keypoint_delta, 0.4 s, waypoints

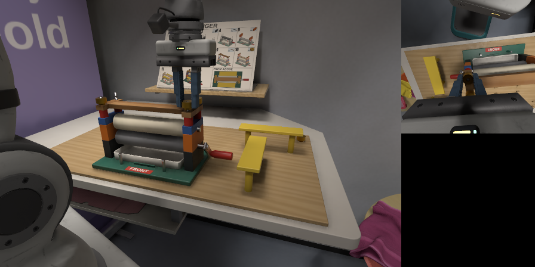R -30 113 477, -1 100 -1, -93 0 36, 24. Camera 299, -1 36 93, 100 2 0

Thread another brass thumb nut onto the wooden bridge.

R501501500467500483534501518
